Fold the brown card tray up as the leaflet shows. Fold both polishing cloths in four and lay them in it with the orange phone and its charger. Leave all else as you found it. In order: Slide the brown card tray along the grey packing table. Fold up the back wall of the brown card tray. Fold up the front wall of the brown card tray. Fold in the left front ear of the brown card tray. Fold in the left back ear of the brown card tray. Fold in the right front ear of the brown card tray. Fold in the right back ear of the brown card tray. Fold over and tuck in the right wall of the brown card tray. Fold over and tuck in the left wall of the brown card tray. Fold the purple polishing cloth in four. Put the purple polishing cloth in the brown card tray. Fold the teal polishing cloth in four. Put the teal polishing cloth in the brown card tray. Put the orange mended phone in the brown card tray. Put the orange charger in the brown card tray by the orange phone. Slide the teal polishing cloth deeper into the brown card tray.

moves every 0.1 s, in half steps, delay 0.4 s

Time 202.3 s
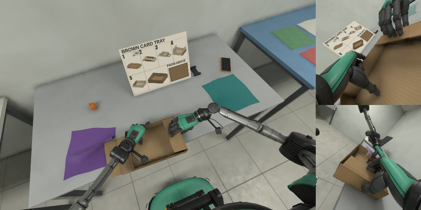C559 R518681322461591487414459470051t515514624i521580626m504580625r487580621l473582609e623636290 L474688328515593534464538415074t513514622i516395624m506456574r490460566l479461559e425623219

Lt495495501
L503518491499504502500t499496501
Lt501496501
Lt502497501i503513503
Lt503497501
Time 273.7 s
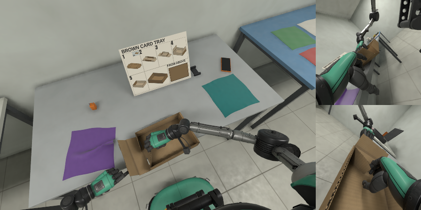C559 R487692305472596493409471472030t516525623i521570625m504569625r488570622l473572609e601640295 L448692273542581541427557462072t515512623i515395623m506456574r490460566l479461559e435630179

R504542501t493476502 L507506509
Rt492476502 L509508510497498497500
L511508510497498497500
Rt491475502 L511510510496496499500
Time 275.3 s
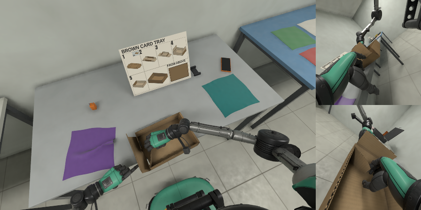C559 R487692306472596493408472472028t516526624i521570625m504569625r488570622l473572609e600640296 L457692277543580541430559459076t515512623i514386620m506456574r490460566l479461559e437633179

L516510514i502521507e492494504
Rt489475500 L516512514i502522508
L514512514i502524508
L508514512
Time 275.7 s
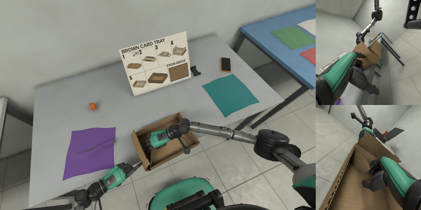C559 R487692306472596493408472472028t516527624i521570625m504569625r488570622l473572609e600640296 L461691279544580542431559460077t515512623i515385619m506456574r490460566l479461559e437634180

hold
hold
hold
Rt489475499
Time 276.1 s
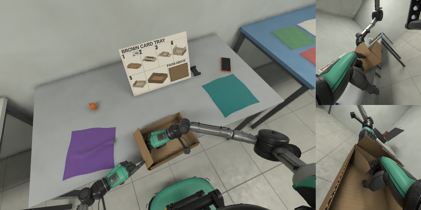C559 R487692306472596493408472472028t516527624i521570625m504569625r488570622l473572609e600640296 L464690281544579542431560460076t515512623i515386620m506456574r490460566l479461559e437634180

hold
hold
hold
hold
Rt490477502
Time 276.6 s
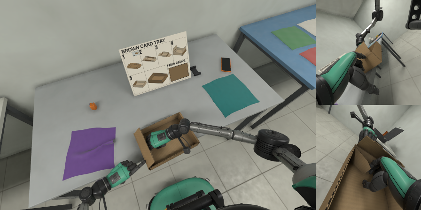C559 R487692306472596493408472472028t515527622i521570625m504569625r488570622l473572609e600640296 L464690281544579542431560460076t515512623i515386620m506456574r490460566l479461559e437634180

hold
Rt490478502
hold
Rt490478503
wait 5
Rt490476502
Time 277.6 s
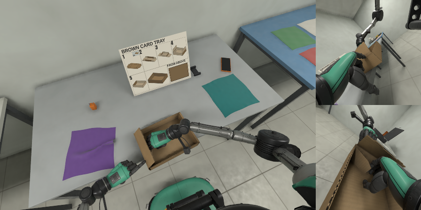C559 R487692306472596493408471472027t516528622i521570625m504569625r488570622l473572609e601640296 L465690281544579542431560460076t515512623i515387620m506456574r490460566l479461559e437634180

hold
hold
hold
Rt490477502
hold
hold
hold
Rt490478502
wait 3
Rt491479502
hold
Rt491479503
hold
Rt492479503
hold
R501544503
Rt492478501
Rt492477501
hold
hold
Rt492476502
hold
hold
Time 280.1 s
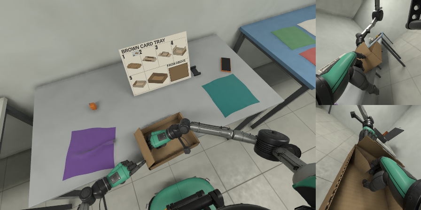C559 R487692306472596493408471472028t516527623i521570625m504569625r488570622l473572609e601640296 L465690281544579542431560460076t515512623i515387620m506456574r490460566l479461559e437634180

Rt492475501
hold
hold
hold
Rt493475502
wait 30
Rt494474501
hold
hold
Rt493475502
hold
hold
Rt493476502
L493516502
L487512500
L481508495
L475506493i501521506
L471504491
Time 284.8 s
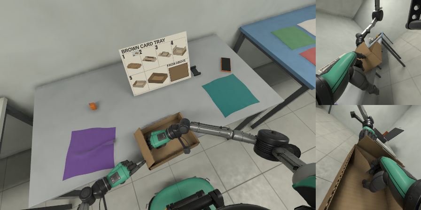C559 R487692306472596493408471472028t517527623i521570625m504569625r488570622l473572609e600640296 L464690281544579542431560460076t515512623i515387620m506456574r490460566l479461559e437634180

L469502493
Rt493477502 L469498493
L467494492
L469492491i500502501
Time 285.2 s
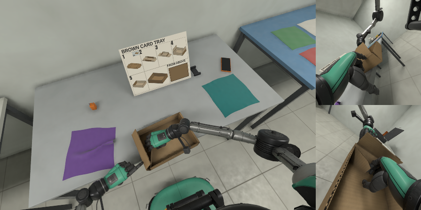C559 R487692306472596493408471472028t517527623i521570625m504569625r488570622l473572609e600640296 L461689279543580542430559459072t515512623i515394623m506456574r490460566l479461559e436632179

L475494493i499490498e491484497
L475490499496502500500i499488497e485484505
L470484506494508500500i499490497e481484516
L463476514490512498500e476486530
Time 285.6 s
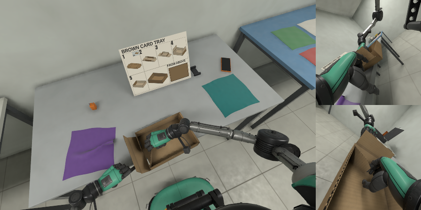C559 R487692306472596493408471472028t517527623i521570625m504569625r488570622l473572609e600640296 L455687277542581541430557458065t515512623i516408627m506456574r490460566l479461559e435629177

L455470517488514498500e475486540
Rt492478502 L453470517485514499500i500499500
L458472514487514500500
L470480512492510499500
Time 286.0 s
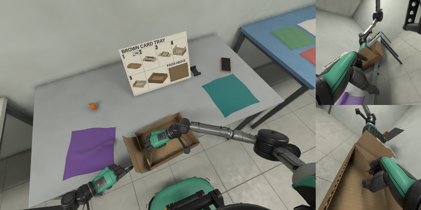C559 R487692306472596493408471472028t517527623i521570625m504569625r488570622l473572609e600640296 L450684276543582537428556459071t515512623i515396624m506456574r490460566l479461559e431626180

hold
hold
L497504503498500499500
hold
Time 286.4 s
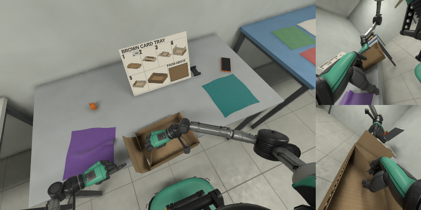C559 R487692306472596493408471472028t517527623i521570625m504569625r488570622l473572609e600640296 L442678278547585526425553462072t515512623i515394624m506456574r490460566l479461559e427624188

Rt491478502
hold
hold
L495506507
L495508509
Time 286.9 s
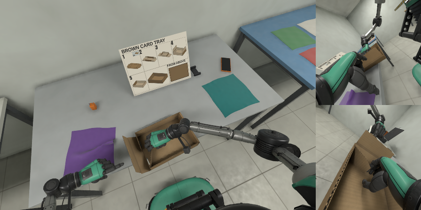C559 R487692306472596493408471472027t517527623i521570625m504569625r488570622l473572609e600640296 L441677278547585524424553462072t515512623i515395624m506456574r490460566l479461559e427624188

hold
hold
Rt491479502
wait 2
Li501500500m500500504r500500501
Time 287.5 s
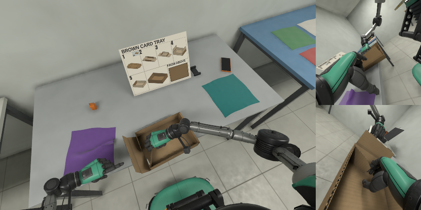C559 R487692306472596493408472472027t517528623i521570625m504569625r488570622l473572609e600640296 L441678279547585525424553462072t515512623i515395624m506456574r490460566l479461559e427625189

Li503500500m499499520r500502512l501501504
Li505499500m498478542r498493537l501499526
Li505498500m498445545r497454554l497476546
Lm499446529r495436542l492442540
Lm500463508r498444517l491440518
Lm500482500r502476500l496462499
Rt491479503 Li500499500r502489498l500486495
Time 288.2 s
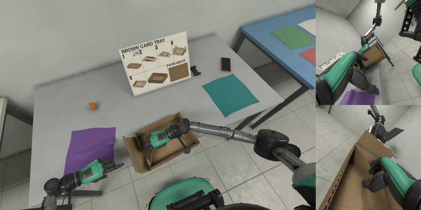C559 R487692306472596493408472472027t517528623i521570625m504569625r488570622l473572609e600640296 L441678279547585524424553462081t515512623i520397625m504436617r488452605l479460587e427625189

Ll501493496
hold
hold
hold
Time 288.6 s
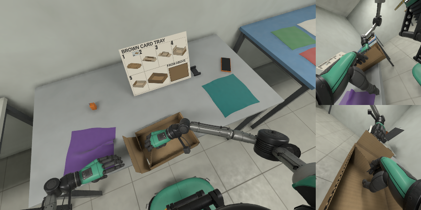C559 R487692306472596493408472472027t517528623i521570625m504569625r488570622l473572609e601640296 L441677279547585525424553462096t515512623i521395624m504394626r488396622l472400605e427625189

Rt491477501
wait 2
R500542504t491476501
R498540510
R496538516t491476501
R495534519t489476501
R494532521
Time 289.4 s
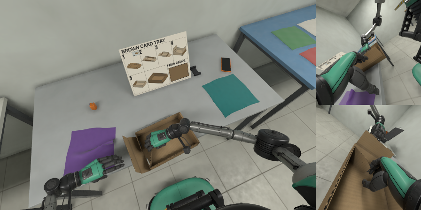C559 R487692306472596493408472472027t517528624i521570625m504569625r488570622l473572609e600639296 L441677279547585525424553462096t515512623i521396625m504394626r488393622l473399604e427625189

R494530523t484477500
R495528526
R498524523t482478500
R514510520502494501500t482480500
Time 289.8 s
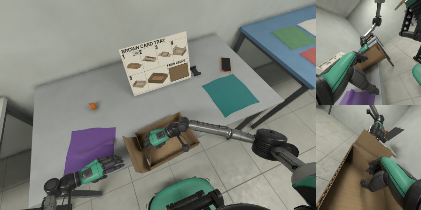C559 R486692308473596492408472472030t523525624i521570625m504569625r488570622l473572609e598639296 L441678279547585525424553462096t515512623i521396625m504394626r488393622l473399604e427625189

R529492519503486499500
R538476518501484496500t487483499
R537464516500484496500t496486498i500505500m500506500r500506500l500505500
R543462516502490494500t507503500i500507500m500508500r500508500l500508500
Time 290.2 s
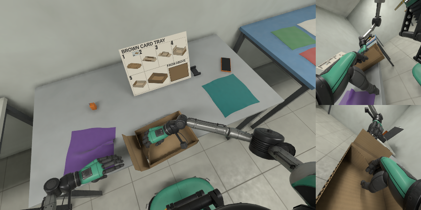C559 R485691311473596492408472471033t516521624i521570625m504569625r488570622l473572609e597639297 L440678279547585524424553462096t515512623i521396625m504394626r488393622l472398604e427625189

R552470515503494492500t510510501
R565472520504496489500t509512501 L501500498
R574468525505496487500t505508500e553466513
R581466528505498487500e555462512
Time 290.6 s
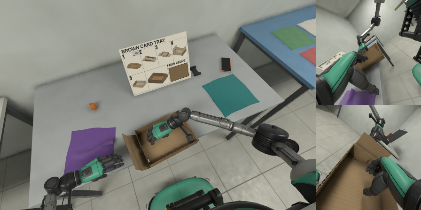C559 R493686315478597491411476462056t505503623i521574625m504574625r488575622l473576609e601635300 L440678280547585524424553461096t515512623i521396625m504394626r488393622l472398604e427625189

R581468528505498487500t501502500e555464508
R571470522504498489500
R560476518504496489500t500499500i500502500m500502500r500501500l500501500
R551488519503498491500
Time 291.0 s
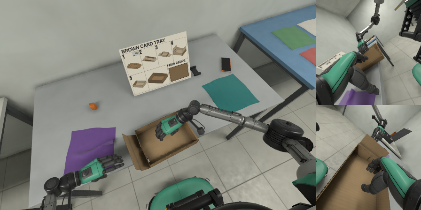C559 R508680319486599494410484459047t514515624i521577625m504577625r488578622l473580609e612629302 L440678279547585524425553461096t515512623i521396625m504394626r488393622l472398603e427625189

R546500519503500491500r500501500
R548508520501500492500
R554508522503500491500 L500500500
R552508521503500492500
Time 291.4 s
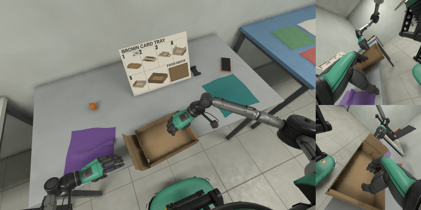C559 R522675324493600497410492458048t514515624i521578625m504578625r488578622l473581609e620624302 L440678279547585524425553462096t515512623i521396625m504394626r488393622l472398603e427625189

R542506518503500492500
R526504512
hold
R502500501
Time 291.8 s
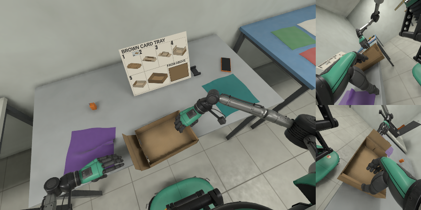C559 R532676328499600499409498458049t514515624i521579625m504579625r488579622l473581609e625622300 L440678279547585524424553461096t515512623i521396625m504394626r488393622l472397603e427625189

hold
hold
hold
hold
hold
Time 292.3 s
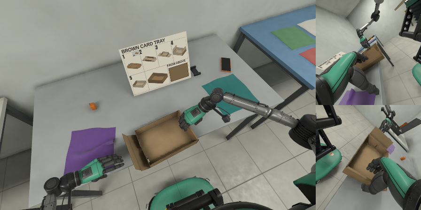C559 R536677330501600500409501458049t514515624i521579625m504579625r488579622l473581609e627621300 L440678279547585524424553461096t515512623i521396625m504394626r488393622l472397603e427625189

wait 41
R499510504t501504500i500497500m500497500r500497500l500496500
R497520508t501505500i500495500m500495500r500495500l500495500
R497530509r500495500l500495500
R496530511t500504500i500496500m500495500r500495500l500495500
R496530511t500504500i500496500m500495500r500496500l500496500
R497524509i500496500r500497500
R498516506t500499500i500501500m499500500
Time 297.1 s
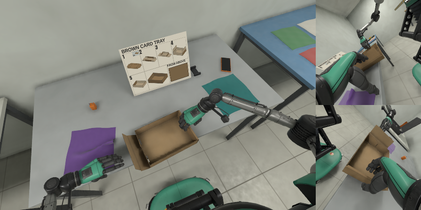C559 R535681331501600500409500458040t515519624i521574625m504574625r488574622l473576609e625622300 L440678279547585524424553461096t515512623i521396625m504394626r488393622l472397603e427625189

Rt500508499i500496500m500498500
R500500500t500501500i500499500m500499500
Rt500506500i500497500
Rt500498500i500501500
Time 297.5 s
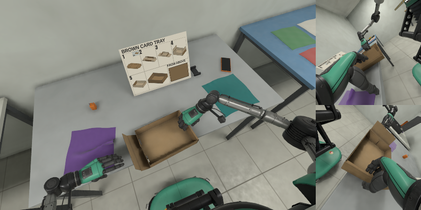C559 R534685333501600500409500458034t515522624i521571625m504570625r488571622l473572609e623624300 L440678279547585524424553461096t515512623i521396625m504394626r488393622l472397603e427625189

Rt500499500
Ri500501500
R498498499
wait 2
R500500500
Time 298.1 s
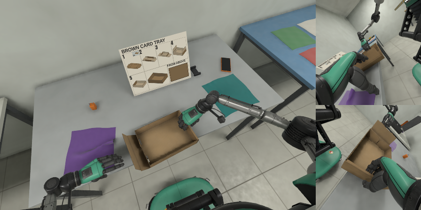C559 R534686333501600500409501458030t515525624i521570625m504569625r488570622l473572609e623624300 L440678279547585524424553461096t515512623i521396625m504394626r488393622l472397603e427625189

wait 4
Rt500502500i500497500m500497500r500497500l500497500
Rt500504500i500496500m500495500r500495500l500495500
Ri500496500r500495500
Rt500503500i500496500m500495500r500495500l500495500
Rt500503500i500496500m500495500r500495500l500495500
Ri500496500m500495500r500495500l500495500
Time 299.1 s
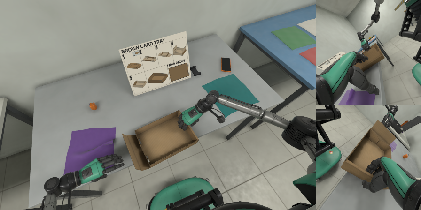C559 R534685333501600500409501458025t515527624i521567625m504566625r488567622l473569609e622624300 L440678279547585524424553461096t515512623i521396625m504394626r488393622l472397603e427625189

Rt500503500i500495500m500495500r500495500l500495500
Rt500503500i500495500m500495500r500495500l500495500
Rt500503500i500495500m500495500r500495500l500495500
Rt500503500i500495500m500495500r500495500l500495500
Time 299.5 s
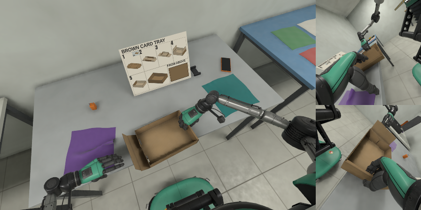C559 R534685333501600500409501458017t515530624i521563625m504561625r488562622l473564609e622624300 L440678279547585524424553461096t515512623i521396625m504394626r488393622l472397603e427625189

Rt500504500i500495500m500497500r500495500l500495500
Rt500499500i500495500m500500499r500499500l500495500
Rt500501500i500497500m500498499r500499499l500496500
Rt501513496i500495497m500496498r500497499l500496500
